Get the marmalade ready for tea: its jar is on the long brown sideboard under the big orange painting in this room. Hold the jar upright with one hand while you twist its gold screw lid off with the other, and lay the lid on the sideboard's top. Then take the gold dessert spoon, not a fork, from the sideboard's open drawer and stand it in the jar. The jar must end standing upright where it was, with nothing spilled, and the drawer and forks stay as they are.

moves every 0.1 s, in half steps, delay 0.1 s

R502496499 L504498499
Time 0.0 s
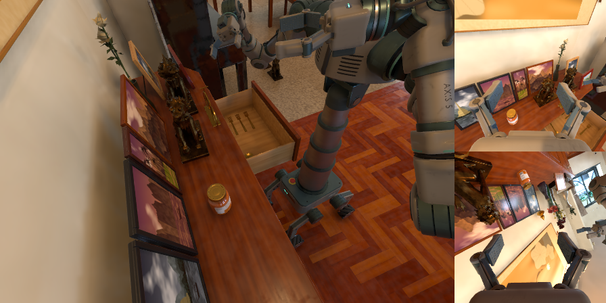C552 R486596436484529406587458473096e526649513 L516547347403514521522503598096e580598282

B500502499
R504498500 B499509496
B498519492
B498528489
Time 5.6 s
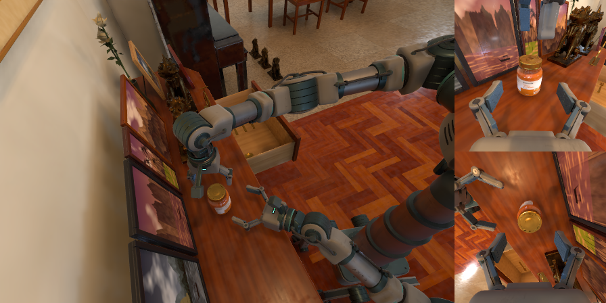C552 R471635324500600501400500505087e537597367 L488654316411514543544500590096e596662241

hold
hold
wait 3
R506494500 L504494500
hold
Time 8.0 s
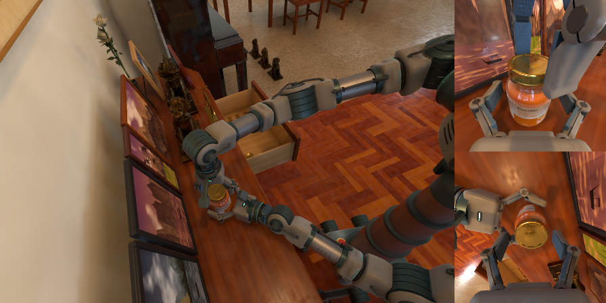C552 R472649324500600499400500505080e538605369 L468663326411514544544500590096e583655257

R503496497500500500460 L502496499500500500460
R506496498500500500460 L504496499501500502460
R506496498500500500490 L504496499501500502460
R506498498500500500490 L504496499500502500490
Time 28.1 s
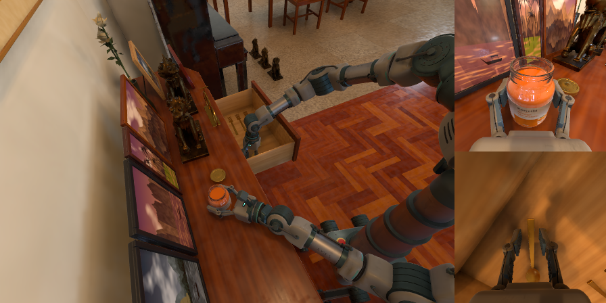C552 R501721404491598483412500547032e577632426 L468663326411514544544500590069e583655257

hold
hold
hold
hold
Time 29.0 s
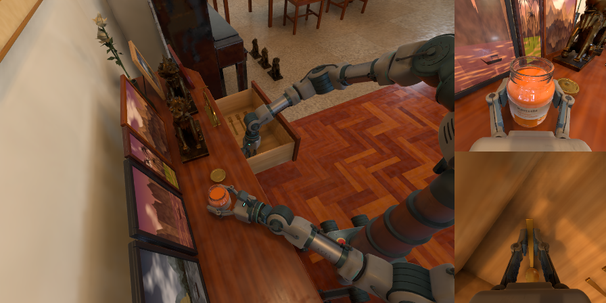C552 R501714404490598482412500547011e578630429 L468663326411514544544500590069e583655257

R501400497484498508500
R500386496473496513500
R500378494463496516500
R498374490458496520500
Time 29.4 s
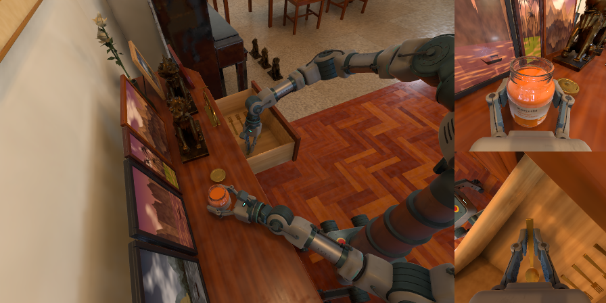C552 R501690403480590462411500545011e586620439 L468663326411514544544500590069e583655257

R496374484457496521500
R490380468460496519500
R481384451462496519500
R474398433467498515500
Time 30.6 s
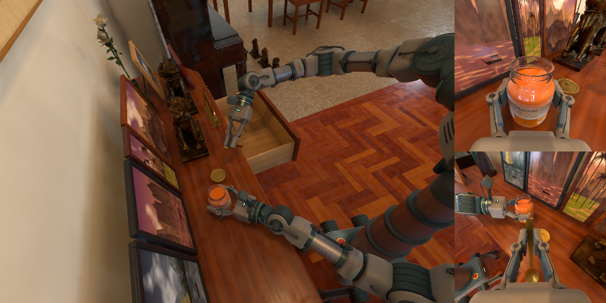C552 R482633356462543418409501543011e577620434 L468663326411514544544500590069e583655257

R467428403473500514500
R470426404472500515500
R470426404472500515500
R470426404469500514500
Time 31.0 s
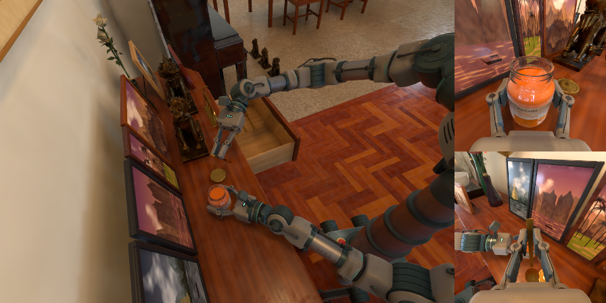C552 R475620337459524412409500542011e567625422 L468663326411514544544500590069e583655257

R471432408471500513500
R477460423475500512500
R484492442480500510500
R494516468 L504496499
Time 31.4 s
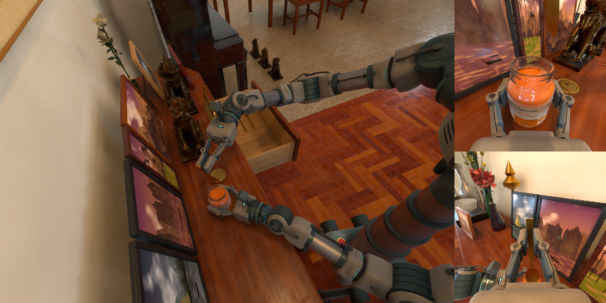C552 R470611321459503409409500541011e560631408 L468663326411514544544500590069e583655257

R500526489
R504518499
hold
hold
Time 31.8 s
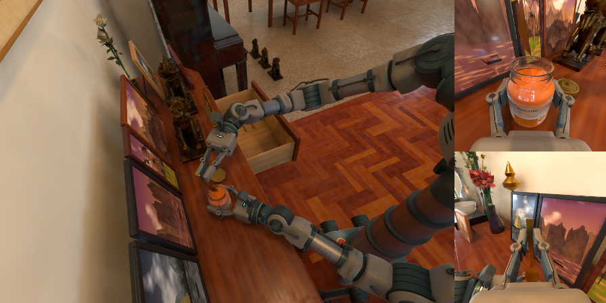C552 R469615320459502409409500541011e561633406 L468663326411514544544500590069e583655257

R504496499
R504500499
R505516502
R506536504
R509554507
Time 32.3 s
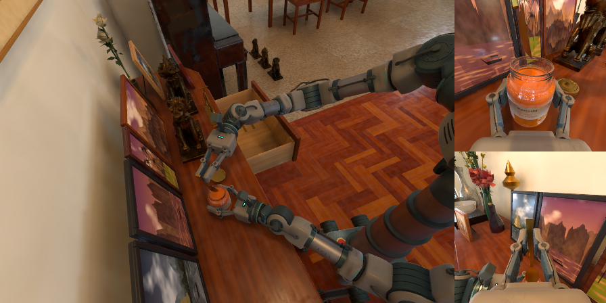C552 R470618320459502409409500541011e562635406 L468663326411514544544500590069e583655257

R511566511e523540481
R509570514
R511568511
R509554507
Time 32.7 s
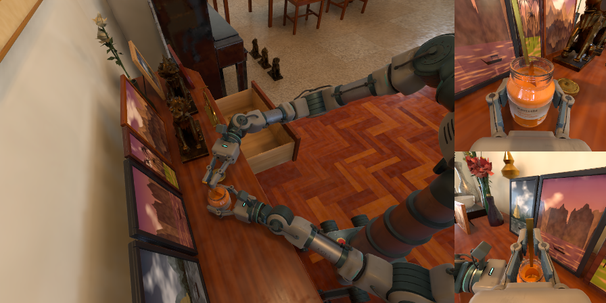C552 R471635324459502409409500541011e568643403 L468663326411514544544500590069e584655257

R507540506
R505520502
hold
hold
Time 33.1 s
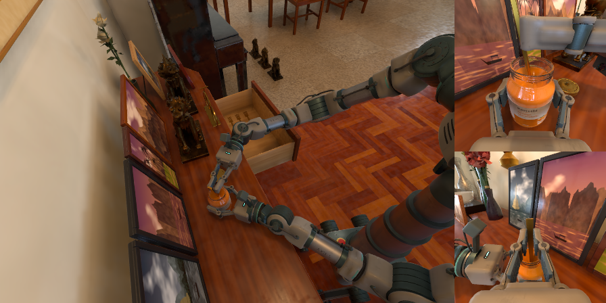C552 R472641325459502409409500541011e569646402 L468663326411513544544500590069e584655257

hold
hold
hold
hold
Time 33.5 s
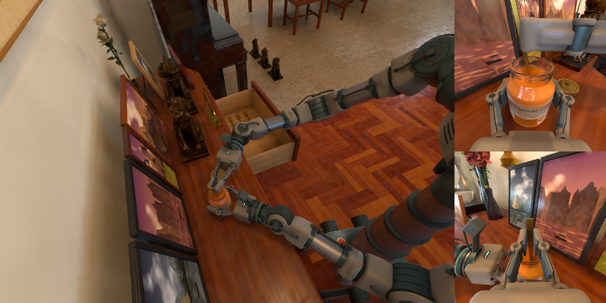C552 R472641325459502409409500541011e569645402 L468663326411514544544500590069e583655257

R501498497
R501504497500498500500
R501506497
R502508499
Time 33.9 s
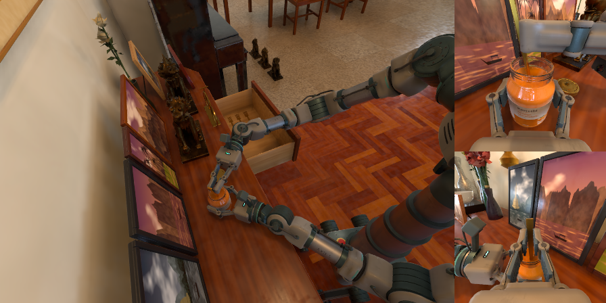C552 R471642325459502409409501541011e569646401 L468663326411514544544500590069e583655257

R504508499
R504496499 L504496499500500500500
hold
hold
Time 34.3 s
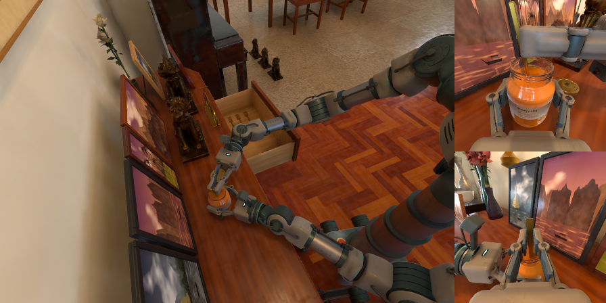C552 R471643325459502409409501541011e569646401 L468663326411513544544500590069e584655258

hold
hold
hold
hold
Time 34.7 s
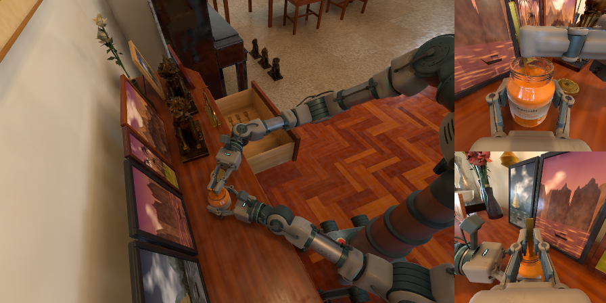C552 R471643325459502409409501541011e569646401 L468663326411513544544500590069e584655258

hold
hold
hold
hold
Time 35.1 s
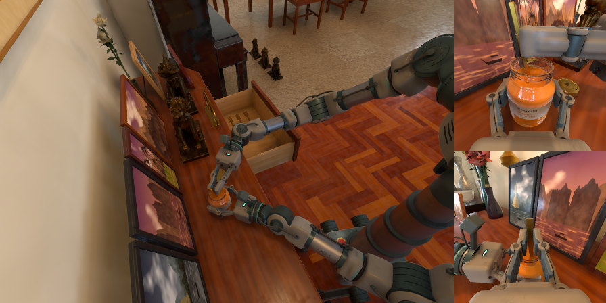C552 R471643325459502409409500541011e569646401 L468663326411513544544500590069e584655258

hold
R503496497500500500530
hold
R504496499
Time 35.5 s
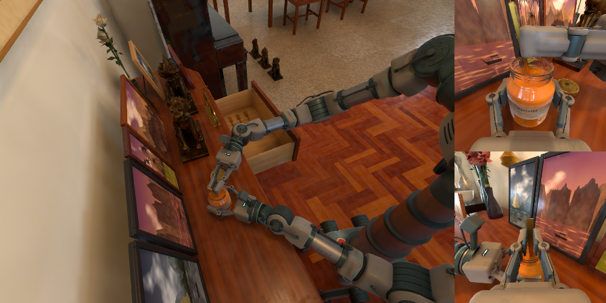C552 R471643325459502409409501541016e569646401 L468663326411513544544500590069e584655258

hold
L504496499500500500526
hold
hold
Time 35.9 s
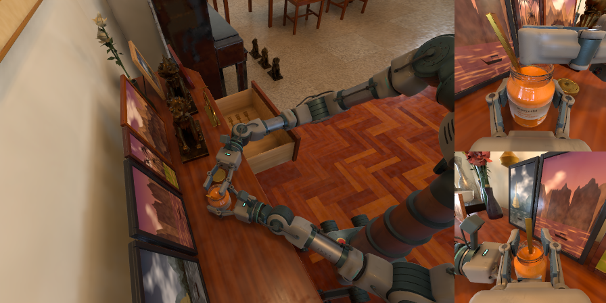C552 R471643325459502409409501541041e569646401 L468663326411513544544500590086e584655258

L501496497
hold
R507490506 L511494494
R512482521 L527488486
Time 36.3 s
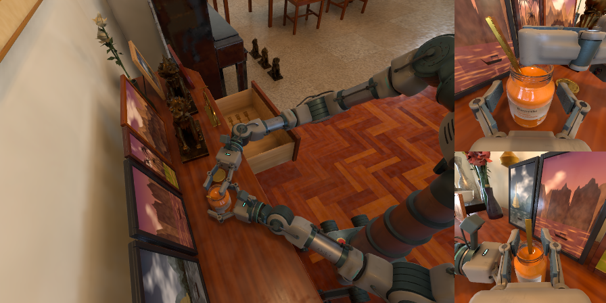C552 R471642325459502409409501541041e569646402 L468663326411513544544500590095e584655257

R523470543 L547480478
R534458560 L565476469
R536456567 L572472464
R533458564 L569474467
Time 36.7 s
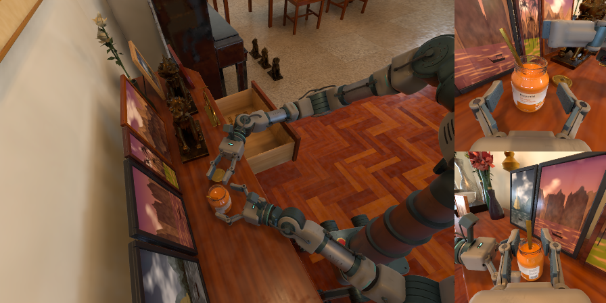C552 R476636336459502409409501541041e575643413 L479660321411514543544500590095e592660246

R526466550 L554480473
R516474537 L537484479
R510484520 L521490488e511504489
Le504502500
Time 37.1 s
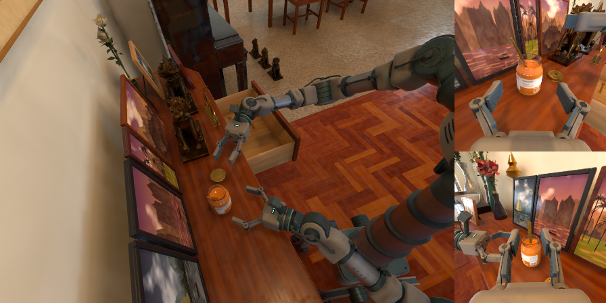C552 R481630346459502409409501541041e579640420 L489656316411513544544500590095e597662239

R504496499 L503496497
hold
hold
hold
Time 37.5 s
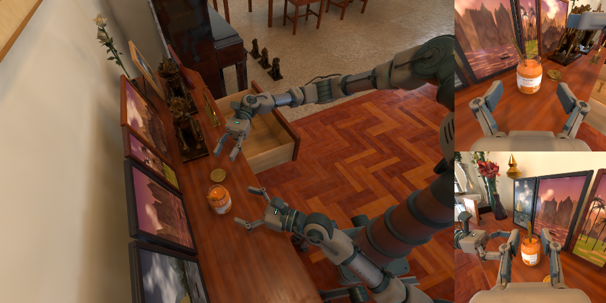C552 R481630346460502409409501541041e579640420 L489656316411513544544500590095e597662239

hold
L502498495
hold
hold
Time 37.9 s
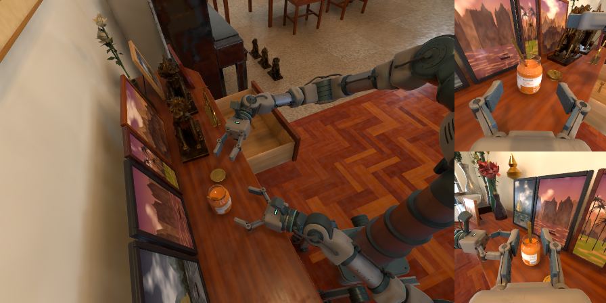C552 R481630346460502409409501540041e579640420 L489656315411513544544500590095e597662239

hold
hold
hold
hold
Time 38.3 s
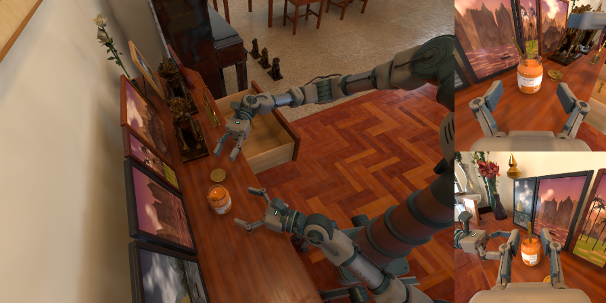C552 R481630346460502409409501540041e579640420 L489656315411513544544500590095e597662239

hold
hold
hold
hold
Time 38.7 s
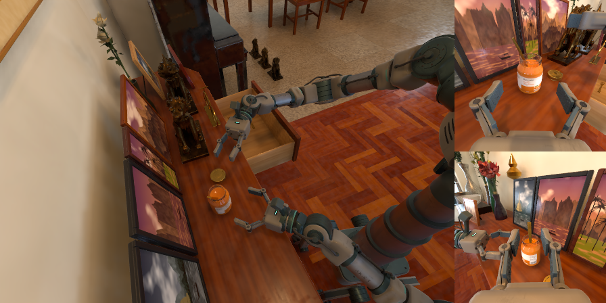C552 R481630346460502409409501540041e579640420 L489656315411513544544500590095e597662239

hold
hold
hold
hold
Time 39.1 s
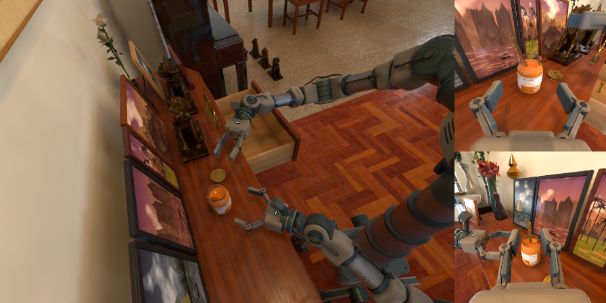C552 R481630346460502409409501540041e579640420 L489656315411513544544500590095e597662239

hold
hold
hold
hold
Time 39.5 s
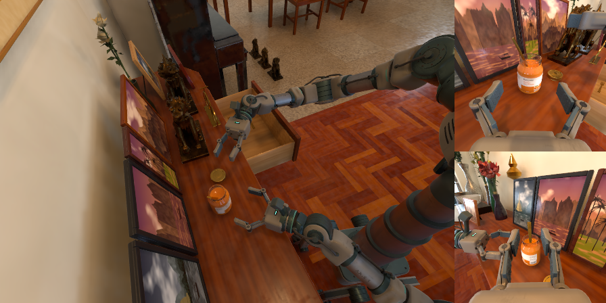C552 R481630346460502409409501540041e579640420 L489656315411513544544500590095e597662239

done
